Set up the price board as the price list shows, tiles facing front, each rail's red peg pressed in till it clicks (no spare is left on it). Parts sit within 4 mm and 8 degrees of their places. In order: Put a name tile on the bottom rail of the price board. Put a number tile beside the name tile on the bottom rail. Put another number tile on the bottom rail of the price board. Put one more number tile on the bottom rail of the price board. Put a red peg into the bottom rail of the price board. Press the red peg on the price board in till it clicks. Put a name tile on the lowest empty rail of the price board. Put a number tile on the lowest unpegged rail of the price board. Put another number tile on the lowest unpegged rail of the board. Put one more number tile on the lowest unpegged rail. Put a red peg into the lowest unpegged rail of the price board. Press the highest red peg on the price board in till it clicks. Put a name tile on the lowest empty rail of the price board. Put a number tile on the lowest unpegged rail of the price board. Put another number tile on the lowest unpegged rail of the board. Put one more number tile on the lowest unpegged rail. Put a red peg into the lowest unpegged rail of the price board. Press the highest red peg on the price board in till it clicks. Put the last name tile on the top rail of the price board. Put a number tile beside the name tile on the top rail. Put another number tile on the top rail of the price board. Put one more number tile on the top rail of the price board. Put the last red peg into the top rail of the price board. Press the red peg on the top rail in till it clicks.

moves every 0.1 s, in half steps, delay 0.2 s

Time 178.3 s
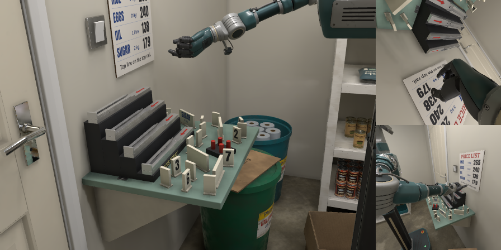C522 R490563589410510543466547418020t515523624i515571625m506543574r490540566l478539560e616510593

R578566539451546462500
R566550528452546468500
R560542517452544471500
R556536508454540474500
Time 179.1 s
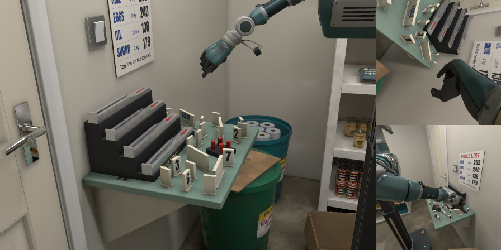C522 R520589604466580550433516428020t515523624i515571625m506543574r490540566l478539560e620502593

R534508486465528484500
R528504485466526486500
R524500481468522486500
R522498482470520490500
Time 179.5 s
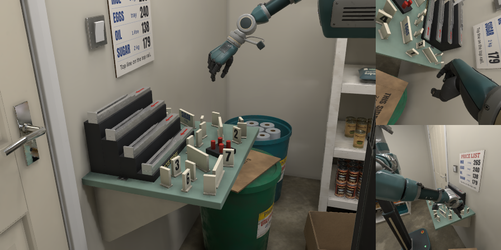C522 R528593601485594531420507441020t515523624i515571625m506543574r490540566l478539560e621500593

R517496485474518492500
R515494486479516492500
R511494487481514493500
R509494488484512496500
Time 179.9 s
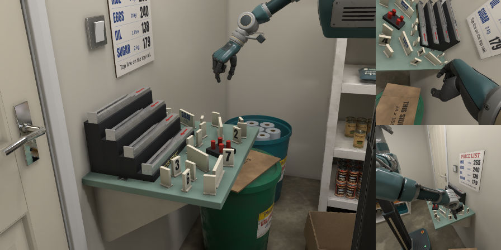C522 R533593598495599513413502451020t515523624i515571625m506543574r490540566l478539560e621498593

R505494490486508497500
R505494492491506496500
R503496493495504499500
R501498495
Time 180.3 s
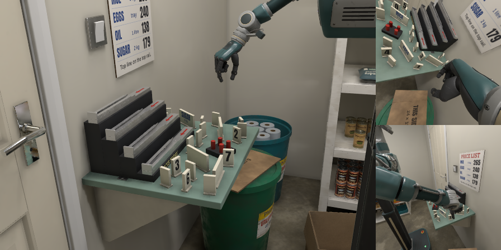C522 R534592596499600502409500458020t515523624i515571625m506543574r490540566l478539560e622498593

hold
R500498496500500500500
hold
R501498497
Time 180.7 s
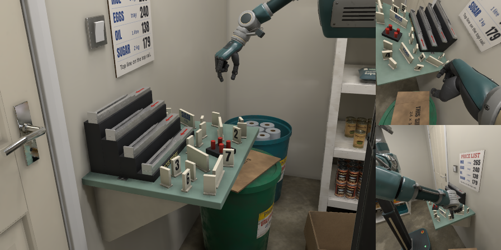C522 R534591595500600500409500459020t515523624i515571625m506543574r490540566l478539560e622497593

R498500497500508500500
R489504493497524499500
R484506489497538499500
R481506488498542501500
R482506490498542501500
